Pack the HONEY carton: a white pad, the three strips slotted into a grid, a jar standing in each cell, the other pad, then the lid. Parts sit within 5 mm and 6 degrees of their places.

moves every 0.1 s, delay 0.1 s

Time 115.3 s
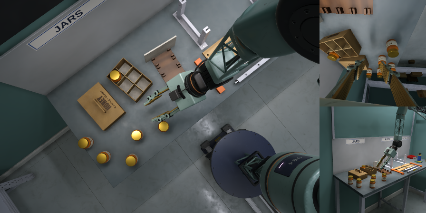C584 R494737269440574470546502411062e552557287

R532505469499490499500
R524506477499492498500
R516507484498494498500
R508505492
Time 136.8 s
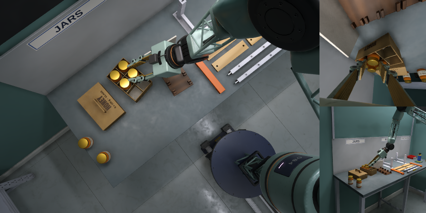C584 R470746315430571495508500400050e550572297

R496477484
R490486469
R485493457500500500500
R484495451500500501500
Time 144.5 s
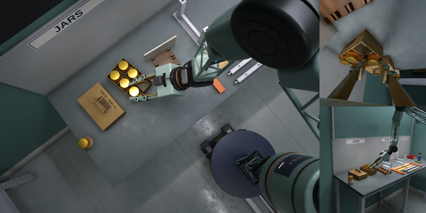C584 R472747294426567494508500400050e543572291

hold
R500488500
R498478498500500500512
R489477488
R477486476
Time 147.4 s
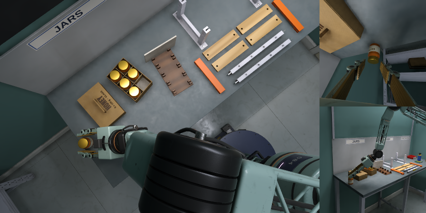C584 R415748236425566494508500400062e509578233

hold
hold
hold
hold
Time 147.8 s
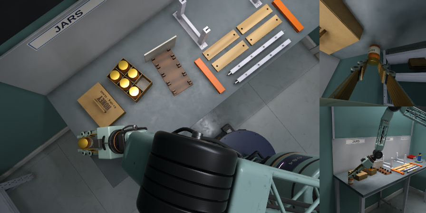C584 R415749236425566494508500400043e508580233

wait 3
R500499500
hold
hold
R500486500
R501473501
R506463505
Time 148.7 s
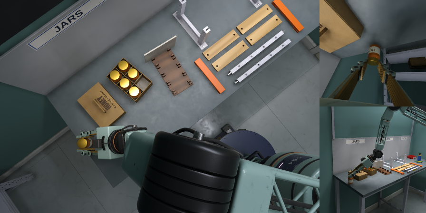C584 R415744236424565494508500400043e510575233

R512461512
R521464522500500500500
R530470531
R534478536
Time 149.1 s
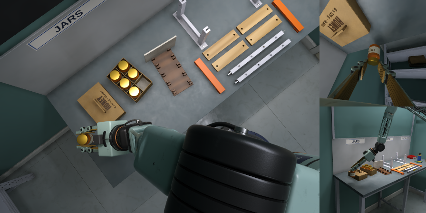C584 R422730243425566495507501400043e517563235

R536484539
R538488541
R539491541
R539493541
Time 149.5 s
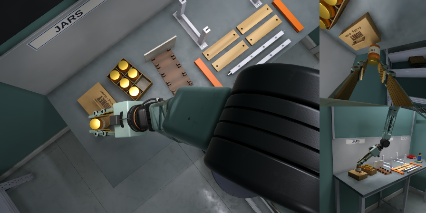C584 R437723259424565495508501400043e528555248

R539495541
R539495541
R539495541
R538495541
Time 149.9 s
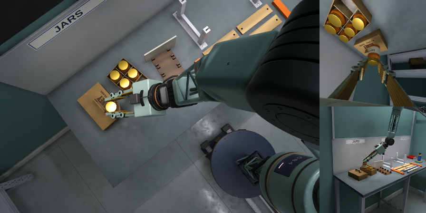C584 R454721276424565494508501400043e539551263

R539497541
R539498541
R538499540
R534502537
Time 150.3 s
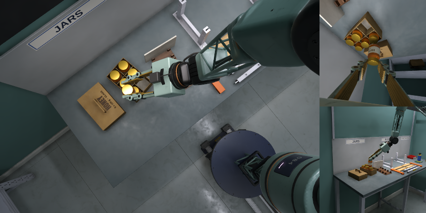C584 R472719295424565494508500400043e555549282

R529505532
R520508522
R512509513
R505507505
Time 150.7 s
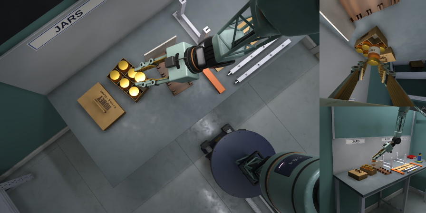C584 R481722305424565494508500400043e562551290

hold
hold
R500499500
R500501500
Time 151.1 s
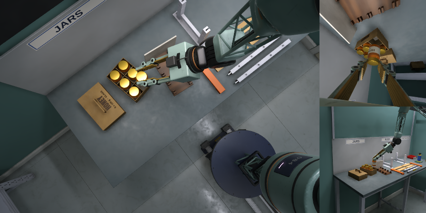C584 R482723305425566495508501400043e562552292

R499509500
R498518500
R498525500
R500529500
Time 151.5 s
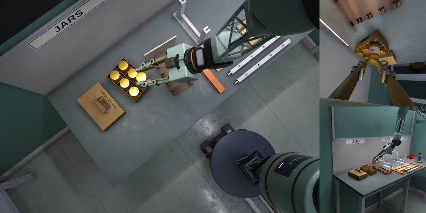C584 R481728305425566494508500400043e560555293

R501531500
R501532500
R500528500
R500520500
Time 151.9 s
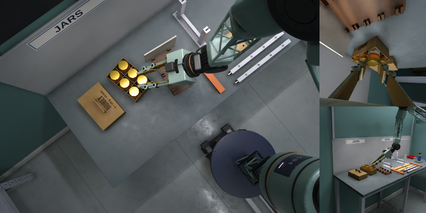C584 R481743305424565494508500400043e554571300

R500512499
R501506499
hold
R500501500500500500510
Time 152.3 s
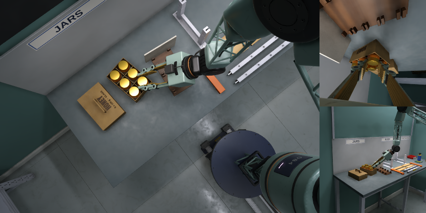C584 R481747305425565494508501400043e553574301

R500500500500500500506
hold
hold
hold
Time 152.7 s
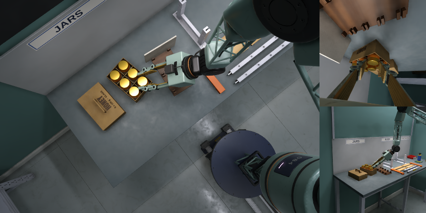C584 R481747305425565495508501400049e553574301

hold
hold
hold
R500501500
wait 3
R500488500
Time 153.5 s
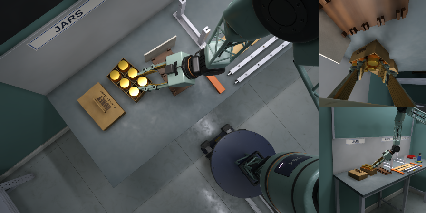C584 R481747305425565494508501400049e553574301

R501477502500500500474
R508473512500496499500
R515478524500491499500
R522484537499488499500
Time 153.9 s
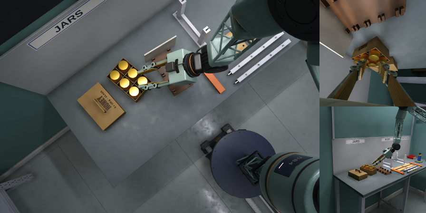C584 R483739307425566494509501400048e557567300

R527487543499487499500
R529490547500486499500
R529492547500486499500
R529494546500487499500
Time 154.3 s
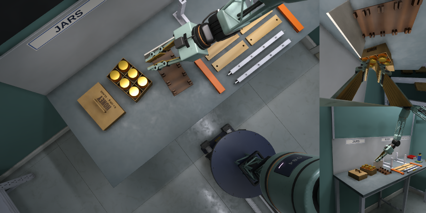C584 R493733324428567480527501404023e573564310

R528495545501487499500
R526496541501488499500
R522499535501490499500
R516502525501493499500
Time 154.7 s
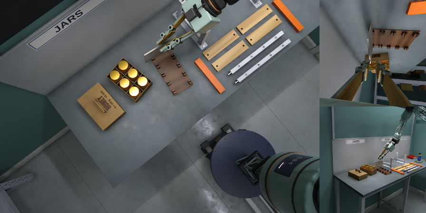C584 R505731343435568467546500411023e586569321

R510504516500496500500
R504503507500498500500
hold
hold
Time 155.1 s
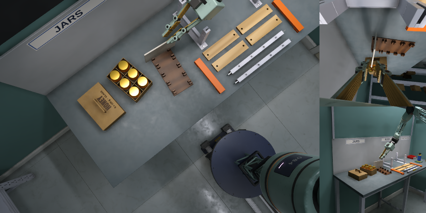C584 R510732351438568461553499415023e589575326

hold
hold
hold
R497508498
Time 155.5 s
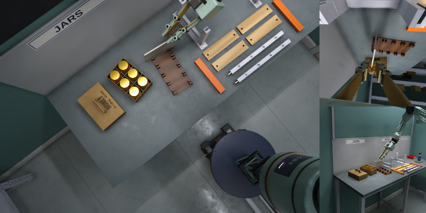C584 R510732351438569462552500415023e589574326

R494517496501500500500
R492522495
R494519496500500500476
R496513498
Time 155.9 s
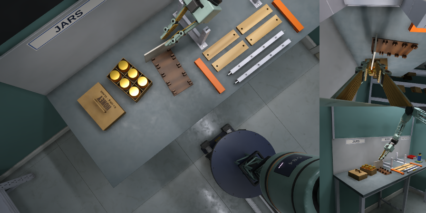C584 R508737349438569462553500415023e587578326

R497507499
hold
hold
hold
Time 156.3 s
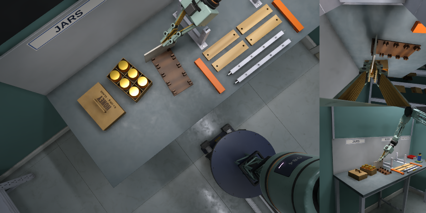C584 R507741349438569462553500415005e585581327

hold
hold
R500491500
R500480500
R501470500
